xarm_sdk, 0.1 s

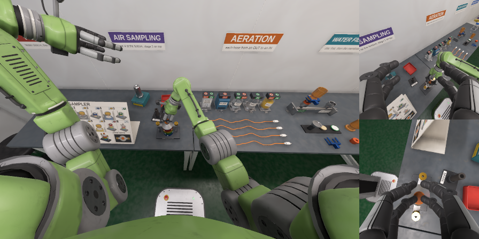R 523 110 192, -9 43 -90, 98 22 1, 6, tips 18 -11 147, 18 11 147, -18 10 146, -18 -11 146. L 514 250 595, 62 -54 -57, -66 -75 0, 85, tips 18 50 147, 18 -50 147, -18 -50 147, -18 50 147. Base. Camera 101 3 784, 58 2 -82, 3 -100 0
right.set_servo_cartesian([523.1, 109.8, 192.5, 179.3, -25.7, 103.1])
right.set_gripper_position(40)
right.move_thumb(18.1, -11.3, 146.9)
right.move_index(18.4, 10.6, 146.5)
right.move_middle(-18.4, 10.4, 145.7)
right.move_ring(-18.4, -11.3, 145.6)
left.set_servo_cartesian([514.3, 250.0, 595.4, 179.9, -55.2, -41.2])
left.set_gripper_position(570)
left.move_thumb(18.4, 50.2, 146.7)
left.move_index(18.4, -50.4, 146.7)
left.move_middle(-18.4, -50.5, 146.8)
left.move_ring(-18.4, 50.3, 146.9)
base.move(0.0, 0.0, 0.0)

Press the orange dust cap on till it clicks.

right.set_servo_cartesian([521.9, 108.7, 176.8, 180.1, -25.8, 102.8])
right.set_gripper_position(43)
right.move_thumb(18.1, -11.5, 147.0)
right.move_index(18.4, 10.9, 146.6)
right.move_middle(-18.4, 11.3, 145.9)
right.move_ring(-18.4, -11.3, 147.6)
left.set_servo_cartesian([516.4, 250.6, 594.8, 179.9, -55.1, -41.2])
left.set_gripper_position(572)
left.move_thumb(18.4, 50.3, 146.7)
left.move_index(18.4, -50.6, 146.3)
left.move_middle(-18.4, -50.7, 146.8)
left.move_ring(-18.4, 51.1, 146.8)
base.move(0.2, 0.0, 0.0)
